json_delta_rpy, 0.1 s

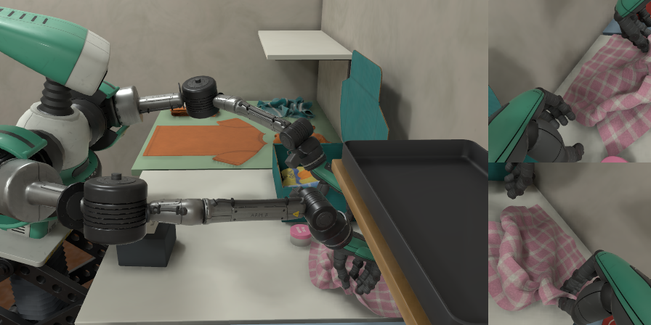R 750 -181 844, 0 1 -100, 89 45 0, 1, tips 15 33 124, 21 49 125, 6 50 126, -13 47 122, -28 49 109. L 728 24 868, 0 0 -100, -97 25 0, 36, tips 14 -21 124, 21 -72 125, 4 -72 125, -12 -73 121, -28 -74 109. Base. Camera 609 -935 1418, -9 91 -40, 100 10 0

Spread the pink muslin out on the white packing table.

{"right": {"rotation": {"roll": 0.0, "pitch": 0.0, "yaw": -0.2}, "grip": 0.00}}
